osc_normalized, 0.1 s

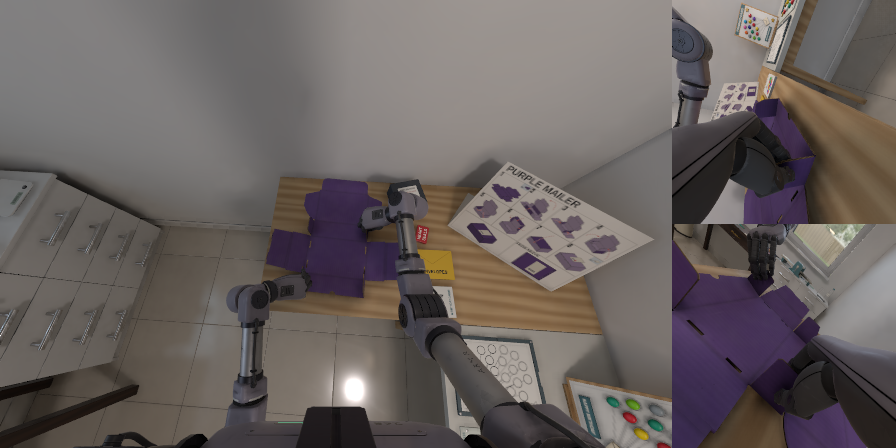R 511 -123 35, 5 7 -100, -2 100 7, 0, tips 14 42 123, 21 53 126, 5 53 125, -11 51 122, -29 50 110. L 314 120 56, 50 -13 -85, 17 98 -5, 0, tips 15 -39 124, 21 -51 125, 5 -51 124, -11 -51 122, -29 -49 109. Base. Head 0 69. Camera 216 0 856, 36 0 -93, 0 -100 0

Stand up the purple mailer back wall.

[0.000, 0.000, 0.000, 0.000, 0.000, 0.000, 1.00, 0.000, 0.000, 0.000, 0.000, 0.000, 0.000, 0.000, 0.000, 0.000, 0.000, 0.000, 0.000, 0.000, 0.000, 0.000, 0.020, -0.005, 0.000, 0.009, 0.086, -0.017, 1.00, 0.000, 0.000, 0.000, 0.000, 0.000, 0.000, 0.000, 0.000, 0.000, 0.000, 0.000, 0.000, 0.000, 0.000, 0.000, 0.000, 0.000, 0.000, 0.000, 0.000]
